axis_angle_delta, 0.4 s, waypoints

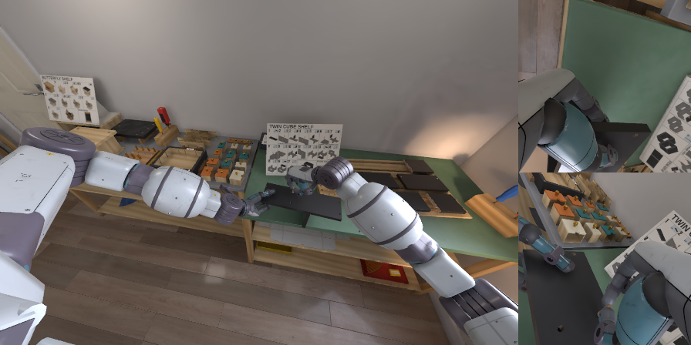R 645 -56 153, 7 5 -100, 76 64 8, 0, tips 24 46 132, 28 69 134, 9 55 79. L 618 42 122, 73 -68 -1, 1 0 100, 10, tips 21 -37 154, 29 -67 154, 6 -68 153. Base. Camera 132 14 753, 70 12 -71, 17 -99 0

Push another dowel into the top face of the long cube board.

right position: 0.1 0.1 -0.6; thumb: 0.1 0.5 -0.2; index: 0.1 -0.5 -0.2; middle: 0.0 0.0 0.0
left position: 0.0 0.0 0.0; rotation: 0.76 -0.62 0.18 0.1; gripper: 0.0; thumb: 0.2 -1.5 -0.4; index: 0.1 0.9 -0.4; middle: 0.0 0.4 -0.2
base: 0.0 0.0 0.0
